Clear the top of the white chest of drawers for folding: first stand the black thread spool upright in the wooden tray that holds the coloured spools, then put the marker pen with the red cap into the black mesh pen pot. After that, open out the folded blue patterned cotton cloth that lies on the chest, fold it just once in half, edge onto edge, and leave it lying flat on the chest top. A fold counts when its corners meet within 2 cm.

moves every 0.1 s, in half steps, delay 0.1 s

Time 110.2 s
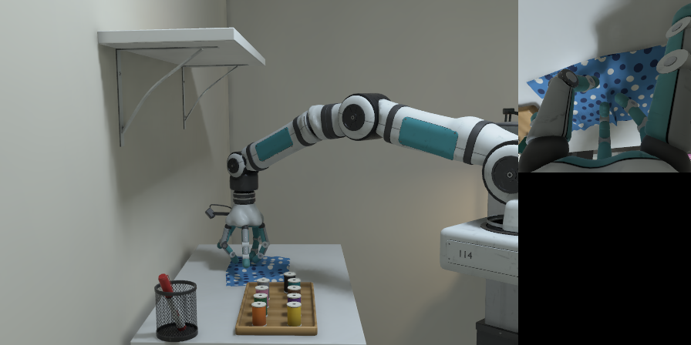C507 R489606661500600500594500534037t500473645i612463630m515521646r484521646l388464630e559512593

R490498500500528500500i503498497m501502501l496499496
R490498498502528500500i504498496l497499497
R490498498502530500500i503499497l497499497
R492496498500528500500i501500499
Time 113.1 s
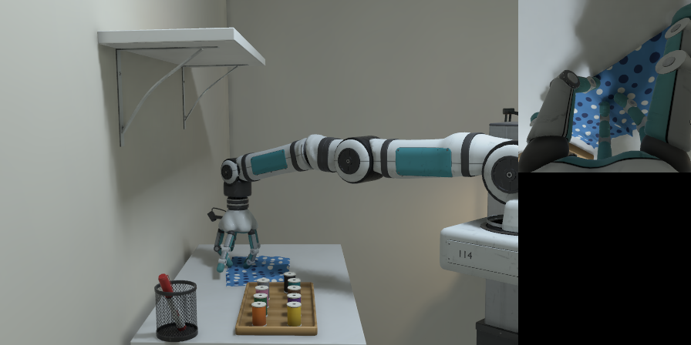C507 R485611667500600500600500492032t500476645i611464631m514519645r486520645l388464630e557534596

R505498497t500501501i503499497m500500501r500499501l499500498
Rt500501500m499499500r501499500
Rt500505498i501500499m497496498r503496498l500500499
Rt500499500i503499497m500501500r500501500l497499497
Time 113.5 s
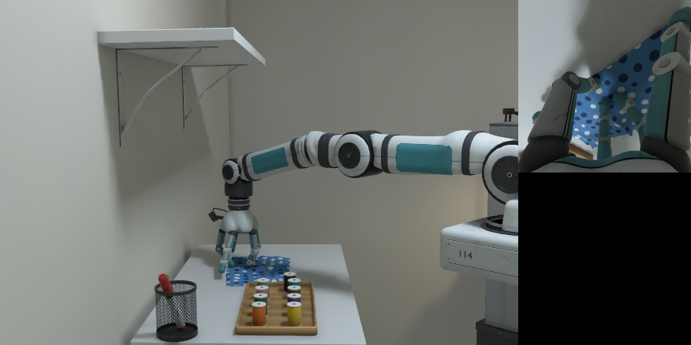C507 R485611667500600500600500492030t500477646i610464632m513518646r486518646l390465632e557532596

Rt500503499i502499498m498497499r502497499l497499497
Rt500506498i499500500m497496498r503496498l499500499
Rt500498501i504499497m501501501r499501501l495498496
R503496497t500496502m503503502r498503502
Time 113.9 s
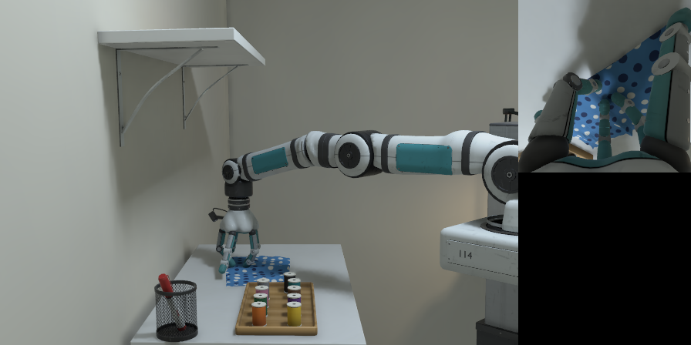C507 R485611667500600500600500492021t500482644i608465634m511515644r489515644l393465634e557532596

R505496497i507498494
Ri504499496
R503498497l497499497
hold
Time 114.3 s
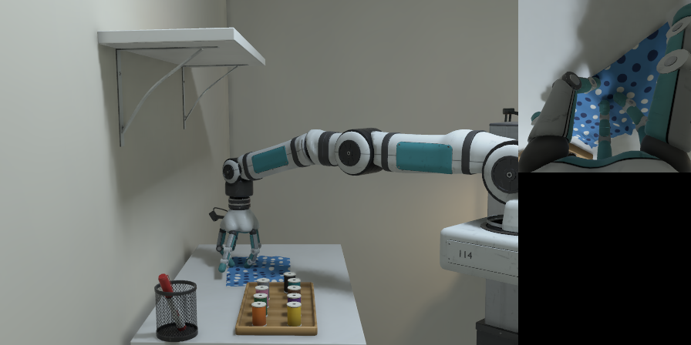C507 R486611667500600500600500492030t500476646i612464630m514519647r486518647l389464631e557530596

hold
R502500499501500506500
R505500497502500511500t500498500m501502500r499502500
R503498497502500509500r498503500
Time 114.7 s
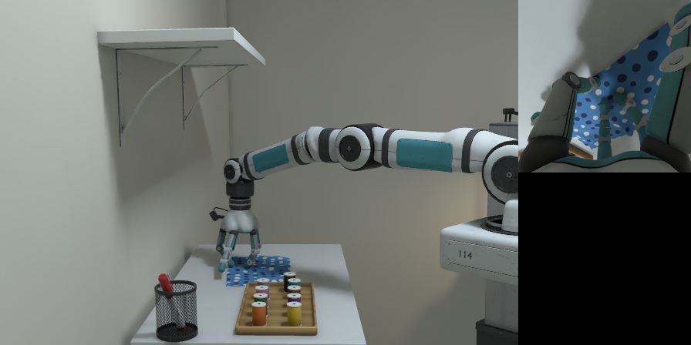C507 R486611667497600500600503492030t500476646i613463629m514519646r487519646l389464631e557528596

Rm502503500
R496500499t500497500m503505500r496505500
R496500499m504505501
Rm504505501r496504501
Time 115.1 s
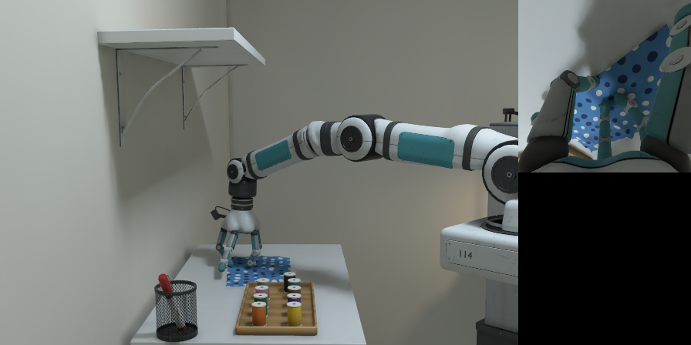C507 R485611667494600500600506492036t500473647i613463629m514521646r485521646l389464631e558523596

Rr496503501
hold
Rm503503502r497502502
Rm503502502
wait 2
R500502498499500496500
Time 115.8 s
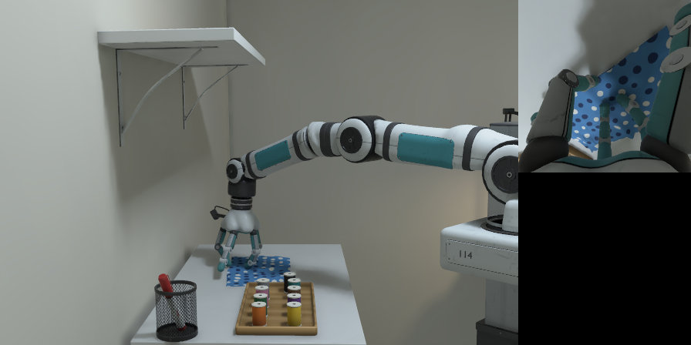C507 R485611667494600501600506492041t500472646i613463629m516524646r483523646l389464631e558523596

R500502498499500494500t500502500m501500501r499500501l499500499
R503502497t500502499i500500501m499498499r501498499
Rt500506498i496501503m497495498r503495498l501500501
R505502497t500502500i500500501m498497500r502497500l498499498
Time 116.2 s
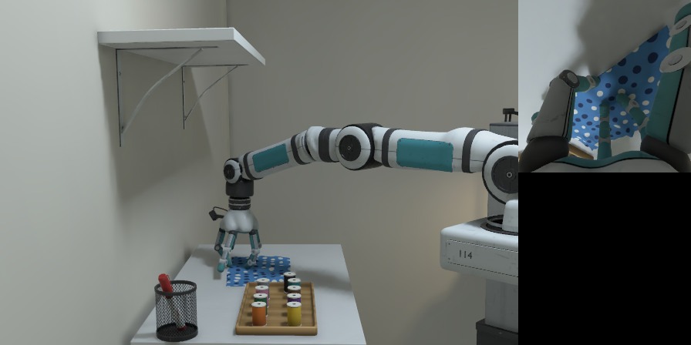C507 R485611667497600500600503492039t500474646i613463629m516523646r483523646l389464631e557528596

R507500497t500501500m499499500r501499500
Rt500504499i501500499m498497499r503497499l500500499
Rt500501501i503499497m500500501r501500501l499500498
Rt500501500m500500501r501500500
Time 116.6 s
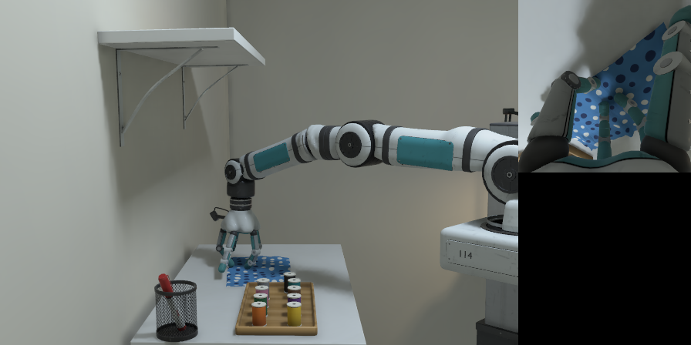C507 R486611667497600500600503492031t500477645i610464632m514519645r486519645l390464631e558526596

R502498499t500504499i501499499m497496499r503497499l499500499
Rt500510495i498501502m494492496r506492496l501500501
Rt500511494i494502505m494491495r507491495l504501503
R503498497t500508496i493502506l505502504
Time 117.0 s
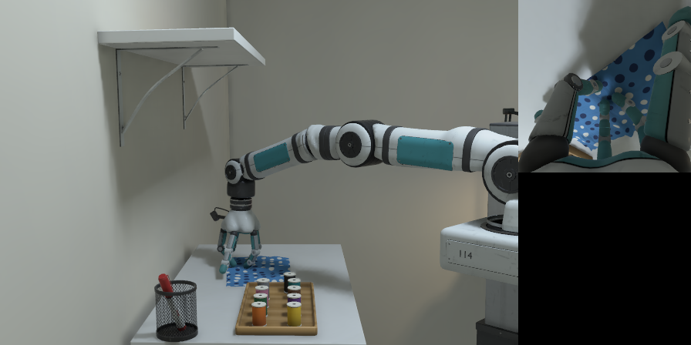C507 R486611667497600500600503492024t500481644i610464632m512516645r488517645l392465634e558526596

Rt500491505i504498496m504505504r496505504l495499496
Rt500487506i506498495m506509505r493510505l492498493
Ri506498495
Ri504499496
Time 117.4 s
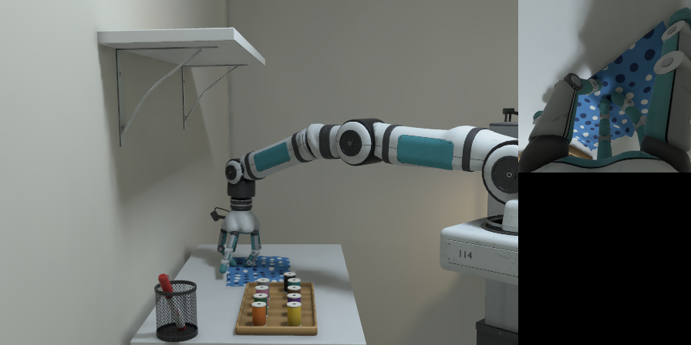C507 R486611667497600500600503492026t500478646i610464632m512516645r488517645l390465632e558525596

Rm503504501r497503501l496498496
R502498499t500498500m504505501r497504501
R502496499t500497500m505506501r496505501l497499497
R500494498500500498500l499500499
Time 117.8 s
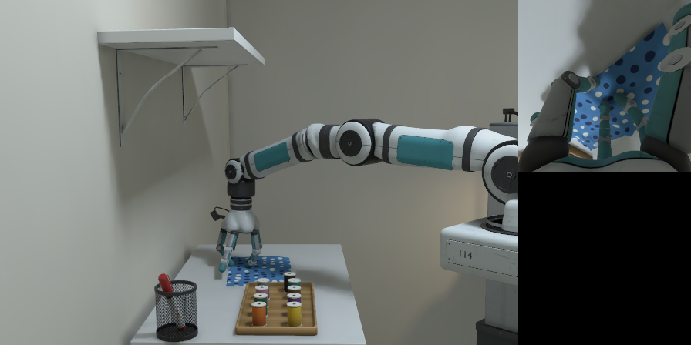C507 R486611667497600500600503492033t500475647i612463630m514520646r486520646l388464630e558525596

R501494496501500496500t500495500m506507500r494506500
R501496494m502503500r497503500
R501496496499500498500m500501500r499501500l498499498
R501500496m499499500
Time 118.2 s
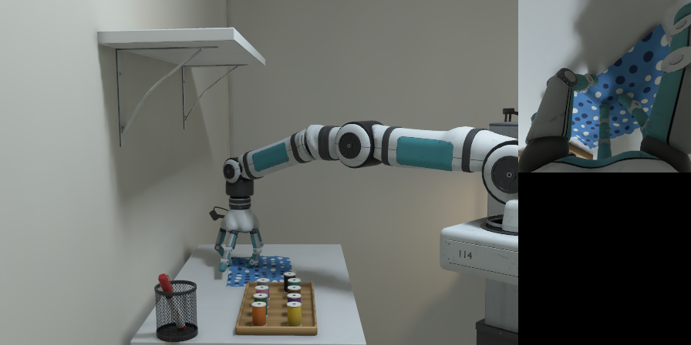C507 R486610667499600500600501492048t500470646i613463629m519527647r481526647l389464631e557526596

R503504497500500500500
R502502499l499500499
hold
hold
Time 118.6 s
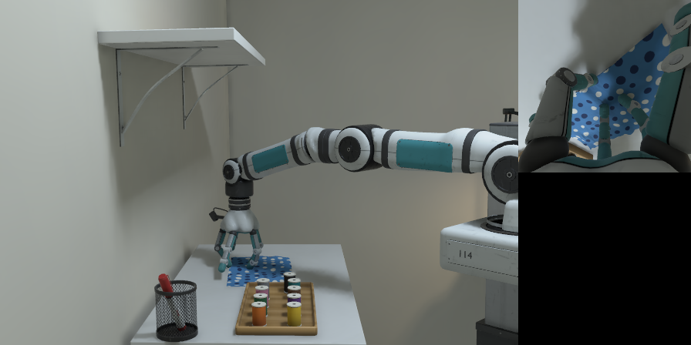C507 R486611667500600500600500492047t500469646i613463629m518526647r481525647l387463629e557528596

hold
R501500496m500499500r501500500
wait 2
R502500499t500501500r501499500
R505500497t500502499i500500501m499498499r501498499l501500501
Rt500505498i496501503m497496498r503496498l504501503
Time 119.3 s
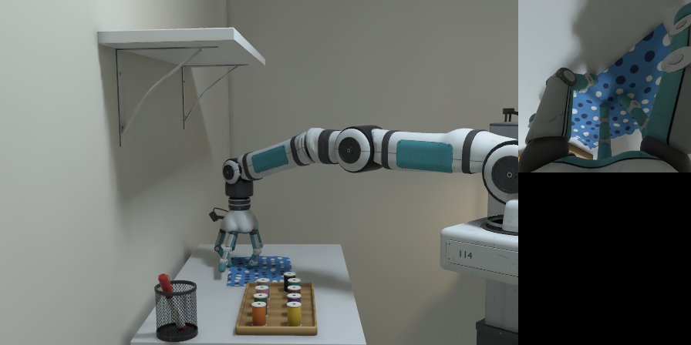C507 R486611667500600500600500492045t500469646i613463629m518525646r482525646l387463629e557529596

Rt500502500i500500501m499498500r501499500l501500500
R502498499t500501500m499499500r501499500l501500500
Rt500503499i501500500m498498499r502497499l502501502
R504498499t500507497i496501503m496495498r504495498l504501504
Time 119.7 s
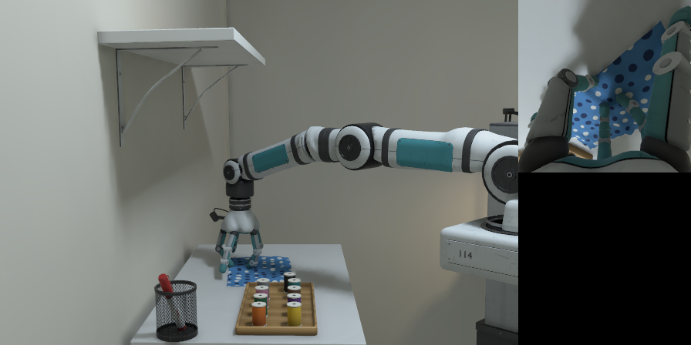C507 R486611667500600500600500492040t500472646i610464632m517522646r483523646l389464630e557527596

R505498497i493502506l506502505
Ri494502505l506502505
Rt500503499i494502505m498498499r502498499l506502505
Rt500493503i507498493m503504502r497504502l493498494
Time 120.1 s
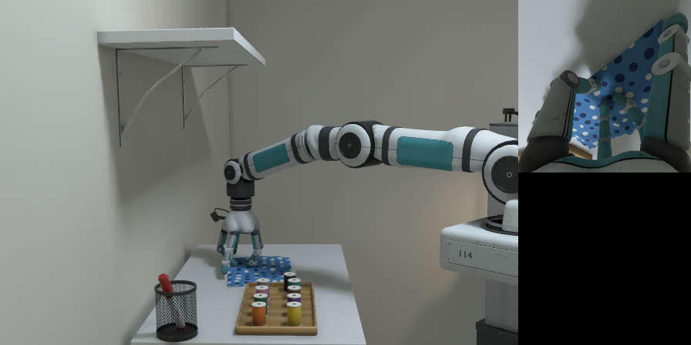C507 R487611667500600500600500492028t500479643i605466636m513518644r487518644l395466635e557526596

Rt500496502i507498494m501502501r499502501l493498494
Rt500493504i509497492m503504503r497504503l492497493
Rt500498501m501502501r499502501
R503490497m501502501r499502501
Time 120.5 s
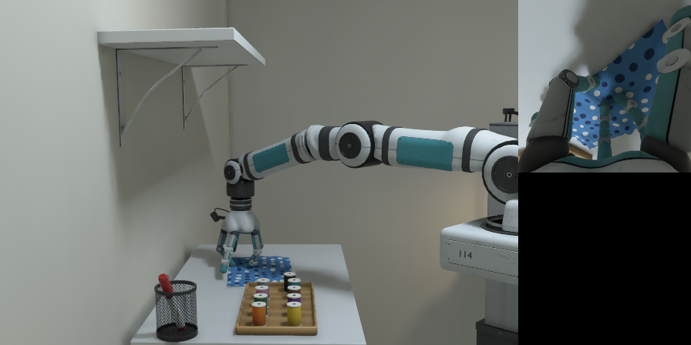C507 R487611667500600500600500492036t500473646i611464631m515521646r485521646l389464630e557526596

R503484495t500501501m500499501r500499501
R506476491t500502499m499498499r501498499
R512472484t500506498i496502504m497495498r503495498l505502505
R520472476t500501500i501500500m499499500r501499500l500501500
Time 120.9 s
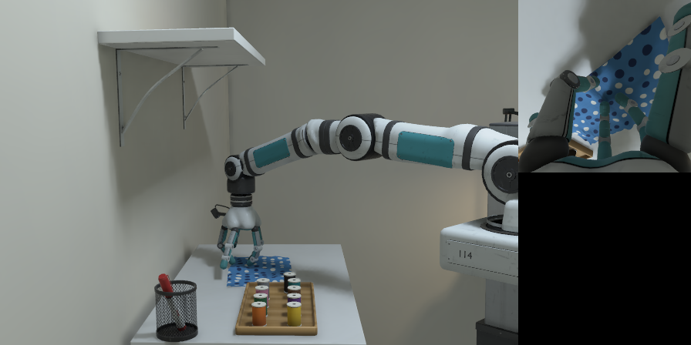C507 R487608666500600500600500492035t500474646i613463629m515520646r485520646l387463629e558522596

R523478471t500502501m498498501r501498501l499500499
R517488481t500499501m501501501r499501501
R506496493t500506498i499500501m497496498r503496498l499499499
Rt500501500i501500499m499499500r501499500l497499497
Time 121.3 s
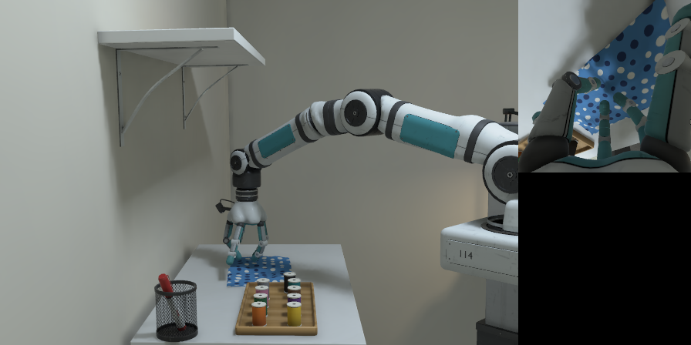C507 R491605662499600500600501492031t500476646i612464630m514519646r486519646l390464632e560509593

R500498498t500501500i500500499m499499500r501499500
Rt500497501m502502501r498502501
Rt500501501m499499501r501499501
Rt500502499m499498499r501498499l498499498
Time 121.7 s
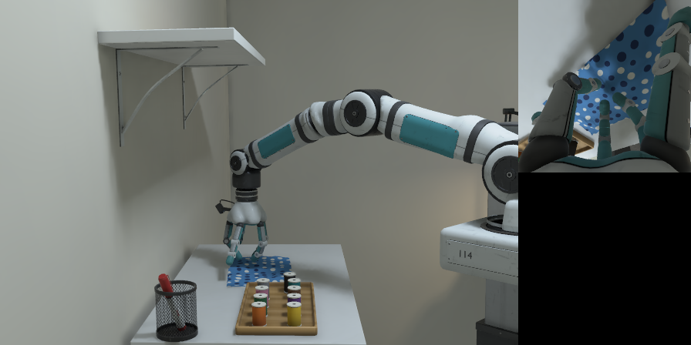C507 R491605662500600500600500492029t500478646i609465633m513518646r487518646l389464631e560509593

Rt500499500m500501500r500501500
Rt500501500m499499500r501499500
Rt500503499m498498499r502498499l499500499
Rt500509496i501499499m495493497r505493497l502501502
Rt500500501i505498496m500499501r500500501l499500498
Rt500500501m500499500r500500501l498499498
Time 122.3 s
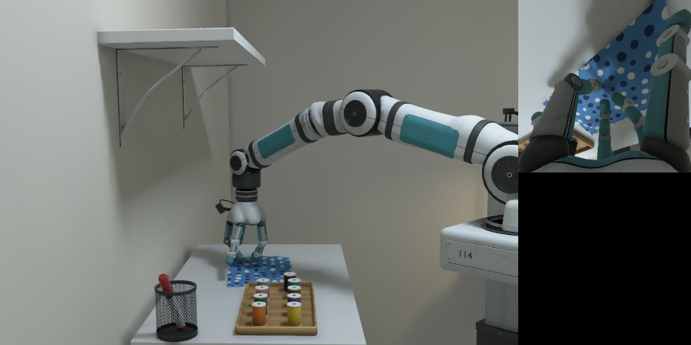C507 R491605662500600500600500492021t500482645i608465634m511515645r489515645l389464631e560509593

Rt500495503m502503502r498503502l497499497
Rt500498501l496499496
Rl497499497
hold
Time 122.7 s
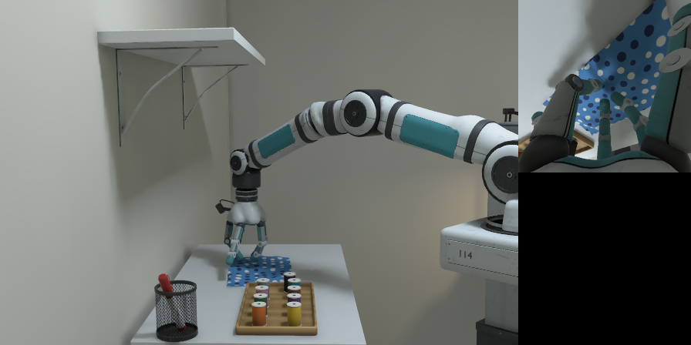C507 R491605662500600500600500492023t500480646i613463629m511516646r489516646l389464631e560509593

Rl497499497
R497498495500498498500t500502500m499498500r501498500l498499498
R485502484501494496500t500505500m497496500r503496500
R473506473499490496500
R465512467t500502499m499498499r501498499l499500499
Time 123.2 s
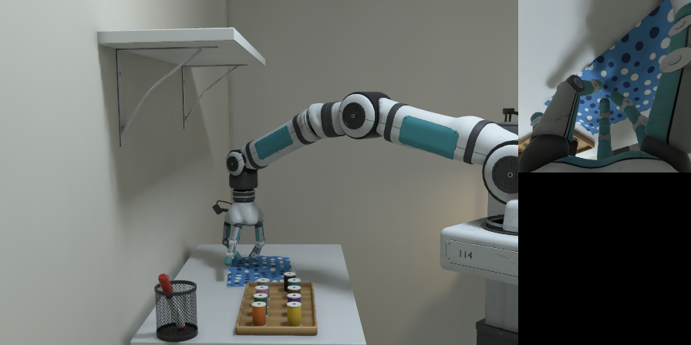C507 R489605660501600500600499495019t500483647i613463629m510514647r490514647l388464630e559510593

R464516469500498498500t500500501m500499500r500499500
R473516473t500502499m499498499r501498499
R484514482t500507497i497501503m496495498r504495498l501500501
R494510492t500511494i494502505m494492495r506492495l503501503
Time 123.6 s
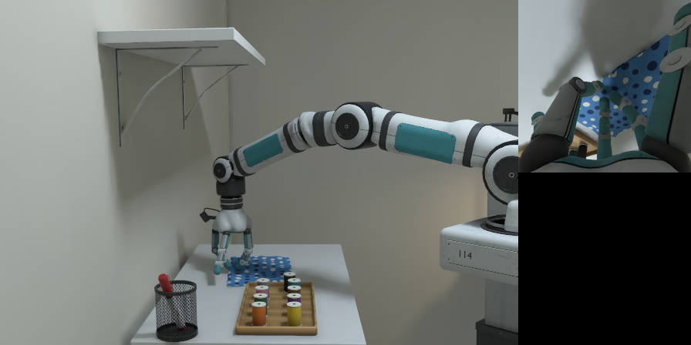C507 R482609654503600500600497497014t500485646i613463629m509512646r491512646l389464631e555516590

R499506496t500499501i501500500m501501501r500501501l497499497
Rl497499497
hold
Rr499502501
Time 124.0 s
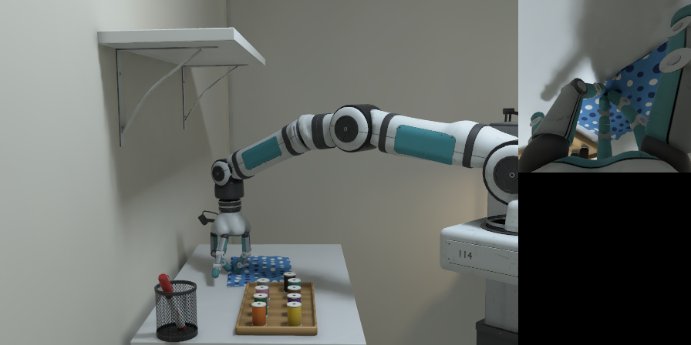C507 R481610654503600500600497497011t500487646i612464630m509510646r492511646l388464630e554517590

hold
Rt500497500m501502500r498502500
R505498497t500497500m501503500r498503500
R507500496m501503500
hold
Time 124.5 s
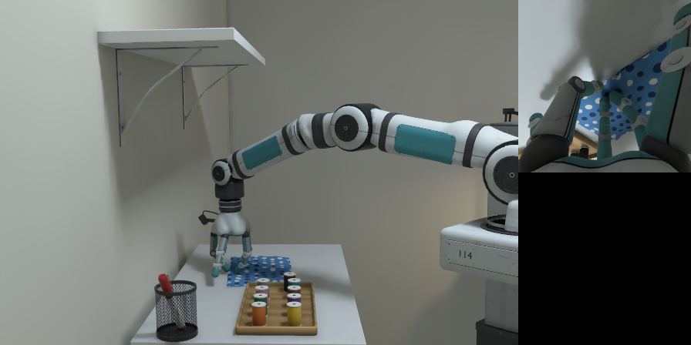C507 R482610653503600500600497497017t500483646i613463629m510513646r490513646l387463629e554516590

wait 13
R502498499
R504500499
R504502499
R502504499
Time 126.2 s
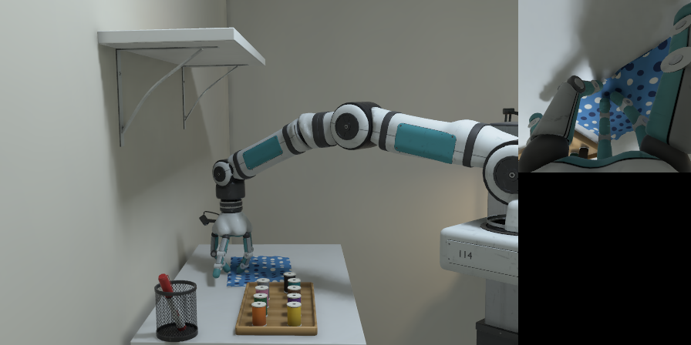C507 R482610653503600500600497497020t500482647i613463629m510515647r490515647l387463629e554516590

R502504499
R502504499
hold
hold
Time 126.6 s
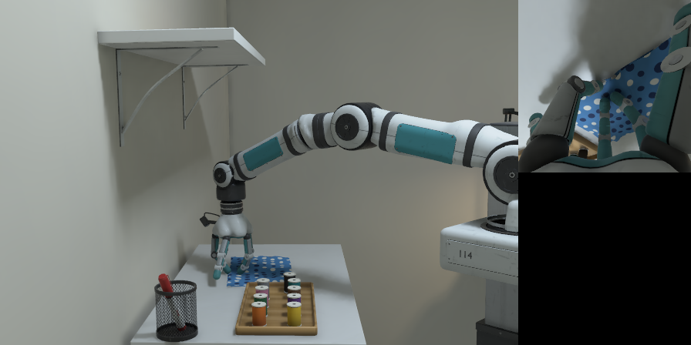C507 R482611653502600500600498497019t500483646i613463629m510515646r490514646l387463629e554516590

hold
R503502497500500502500t500499500m501500500
R503502497499500504500t500497501m502501500r498502500
R505502497t500495501m503503500r497503500
R507502497
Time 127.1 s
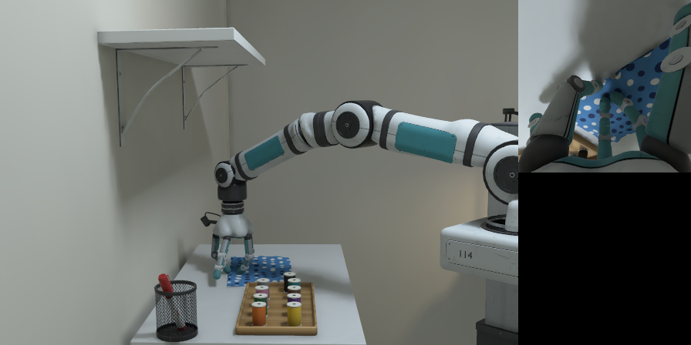C507 R482611653501600500600499497020t500482646i613463629m511514646r490515646l387463629e555515590

R507502497t500492501m504506501r496505501
R509502498m503504501
R509502498t500491501m505507501r495507501
R509502498
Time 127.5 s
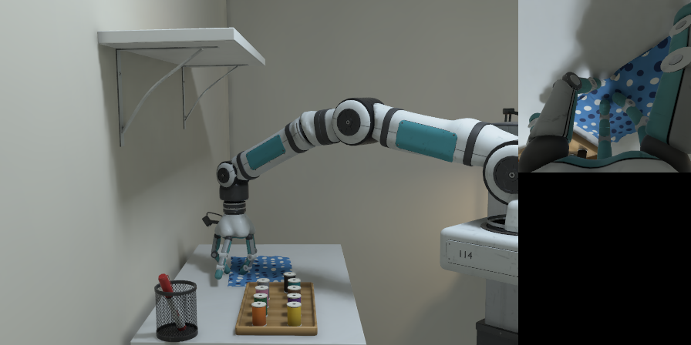C507 R483611653501600500600499497029t500476646i613463629m513518646r487518646l387463629e555513590

R509502498t500491500m507508501r493508501
R509502496
R509502496t500491500m507508501r493509501
R509502498t500492500m507508501r493508501
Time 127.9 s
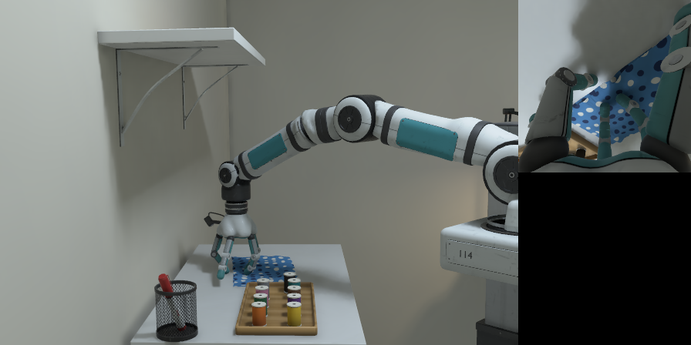C507 R485611653501600500600499497044t500468646i613463629m517524646r483524646l387463629e556512590

R509502498t500492500m508509501r492509501
R511502498t500492500m509510501r492509501
R511502498t500497500r493508501
R509502498t500503500r494506501
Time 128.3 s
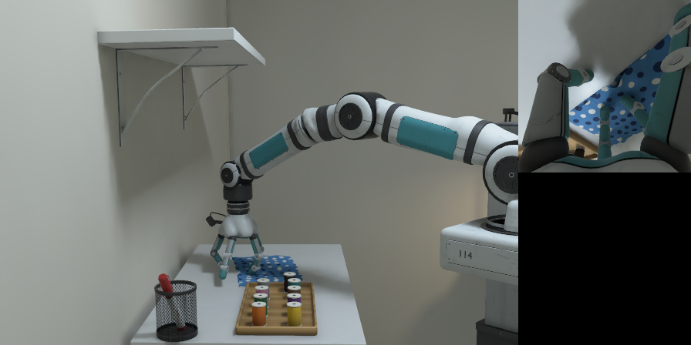C507 R486611653501600500600499497062t500459646i613463629m522531646r478531646l387463629e556510590

R507502497
Rt500504501m503502502r497502502
Rm502500502r498500502
Rm502499502r498499502
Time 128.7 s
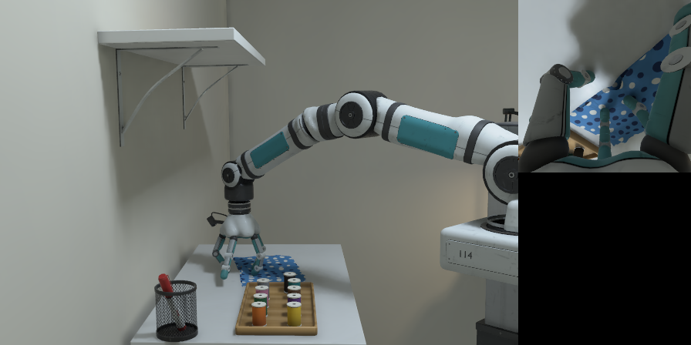C507 R487611653501600500600499497064t500463647i613463629m524534646r476534646l387463629e556510590

Rt500501500m501499501r499499501
Rt500500499m501499501r499499501
R502500499m501499500r500499500
R502496499501498502500t500502500m500499500r500499500
R503492507501492502500t500503500m497496499r503495499
R507488516500486502500t500504500m496495499r504495499
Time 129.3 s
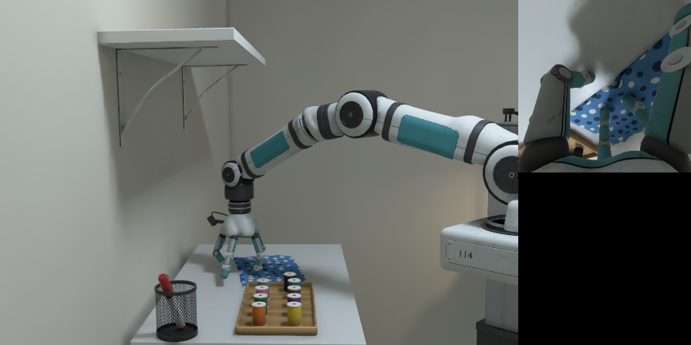C507 R487611653501600500600499497062t500463646i613463629m524532647r476532647l387463629e557509590

R509488523500482500500t500505500
R511490525500482500500m497496500r504496500
R506494518500488500500m497496500r503496500
R504498507m499499500r501499500
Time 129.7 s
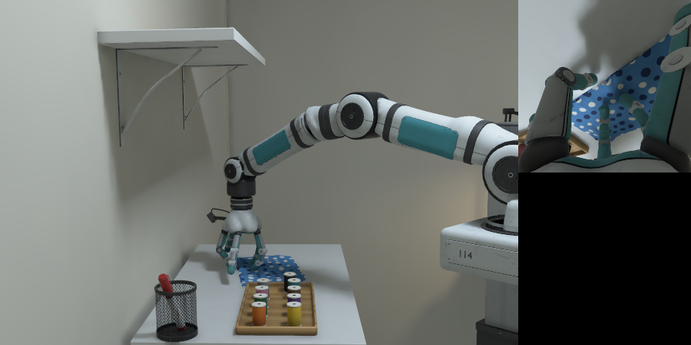C507 R488609658500600500600500510050t500469646i613463629m520527646r480527646l387463629e558511592

Rt500506498i498501502m497496498r503496498l503501502
Rt500502500i501500500m499499500r501498500l501500500
Rt500503500m498497500r502497500l499500500
R500500498r502498501
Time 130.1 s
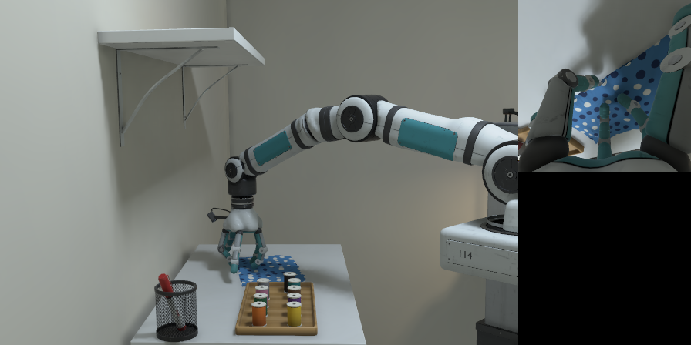C507 R488609659501600500599499512041t500473645i612464630m518524646r483524646l389464631e558512593

Rm498497501
Rt500503499i499500500m499498499r502498499l501500501
Rt500500501i501499499m500500501r500499500l500500501
Rt500501500m499499500r501499500
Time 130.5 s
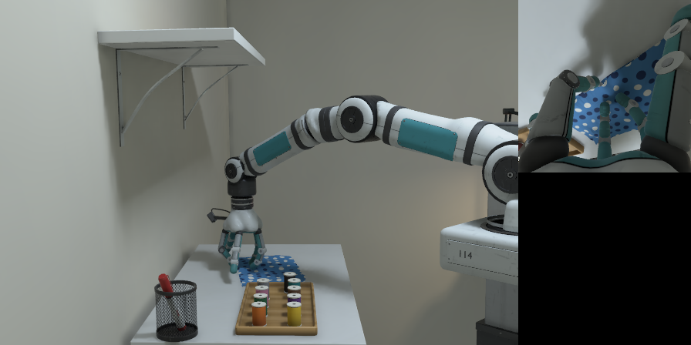C507 R488609659501600500599499512037t500474646i611464631m516522647r484522646l387464629e558512593

Rt500505498i501500499m497496498r503496498l503501503
Rt500498500i502500498m500501500r499501500l501500500
Ri501500499
Rl497499497
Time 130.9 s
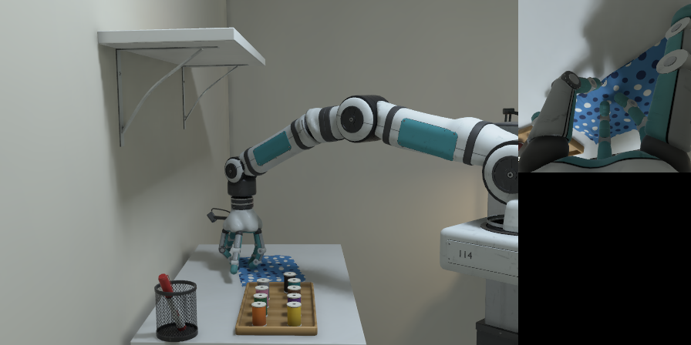C507 R488609659501600500599499511031t500477645i611464631m514520645r486519645l390464632e558512593

Rl498499498
hold
Rl496499496
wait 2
R512498484
R521498470
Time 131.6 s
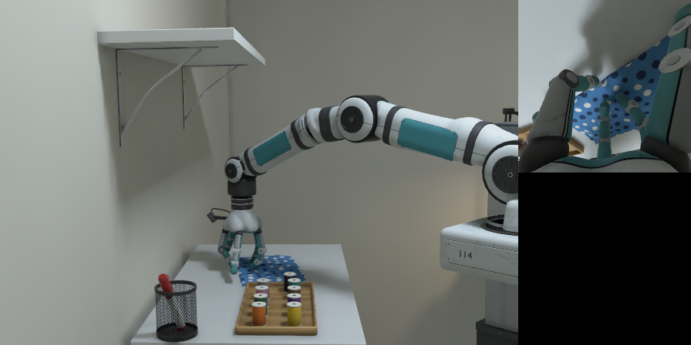C507 R488609659501600500599499512039t500472647i613464629m516523647r484522646l390464632e558512593

R525498463
R522502466
R513506478
R506506493
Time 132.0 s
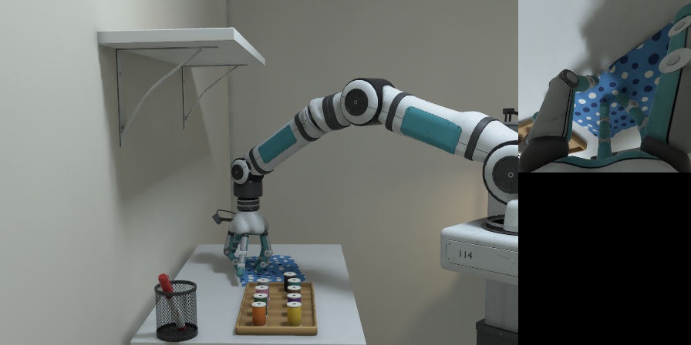C507 R493610653500600500599500512039t500472647i613464629m516523647r484522646l390464632e560502590

R500506500
R500506498
hold
R502504499
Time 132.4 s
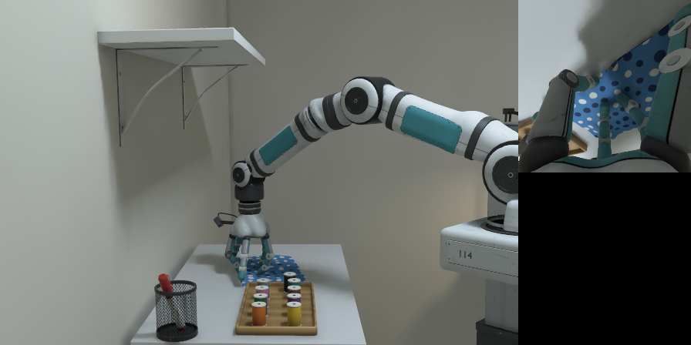C507 R493611652500600500599500511039t500473646i613464629m516523647r484522646l390464632e560502590

hold
Rm501500500
Rt500499501
Rt500498501r500501501
hold
Rm501500501
Rt500496501m502502501r499502501
R505504497t500495501m503503501r498503501
R509504498t500496501m502502501
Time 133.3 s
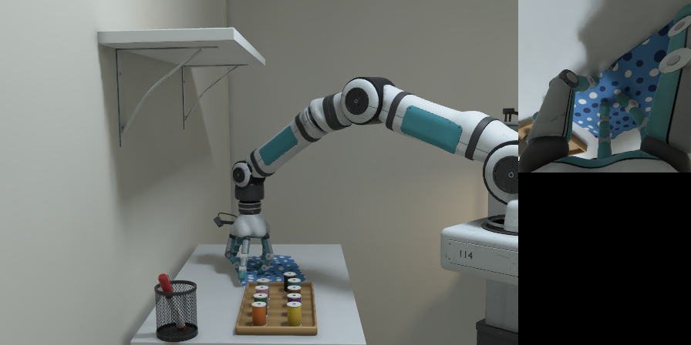C507 R493611652500600500599500512039t500472646i613464629m516522646r484522647l390464632e560503590

R511504498t500493500m504505500r496506500
R513504499500500500500t500496500m503503500r497504500
R513504499t500493500m505507500r495507500
R511502498m504506501r496507501
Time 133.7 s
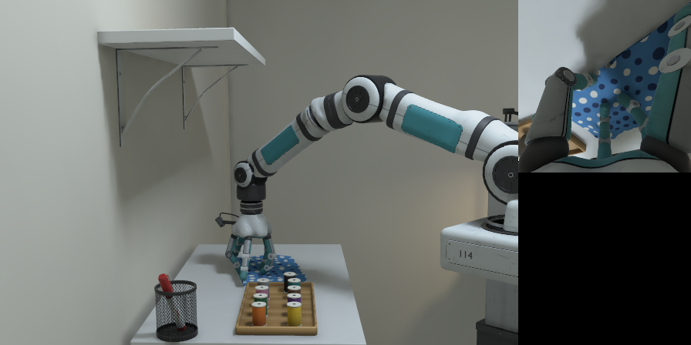C507 R494611652500600500599500511046t500468646i613464629m518524646r482524646l390464632e560501590

R509502498t500491501m506509501r494509501
R507502497t500494501m505508501r494508501
Rt500497500m505507501r494507501
Rm503504501r497504501l497499497
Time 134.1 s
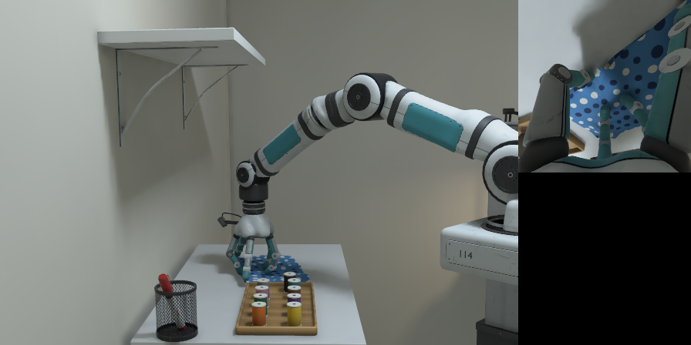C507 R496611652500600500599500511060t500461647i613464629m522530646r479531646l390464632e561500590

Rt500507498i498500502m498496499r502495499l499499499
Rt500501500i500499500m501500500r499500500l497499497
hold
R502502499t500503499i499500500m498497499r502497499l499500499
